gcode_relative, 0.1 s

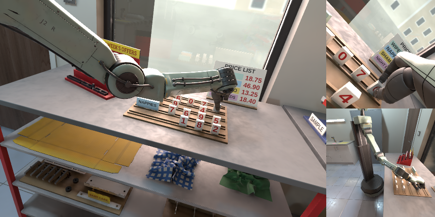R 884 -38 900, 38 7 -92, 68 66 33, 1, tips 19 40 150, 21 69 152, 8 52 90, -13 48 80. Base. Camera 173 -541 1269, 55 70 -46, 82 -56 14

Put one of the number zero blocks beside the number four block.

G91 G1 X-0.1 Y-0.1 Z0.6 A0.0 B0.0 C0.0 S0.4
M100 (thumb) 0.5 3.0 -0.8
M100 (index) 0.5 -2.3 -0.8
M100 (middle) 0.0 -0.5 -2.1
M100 (ring) 0.0 -0.4 -2.8
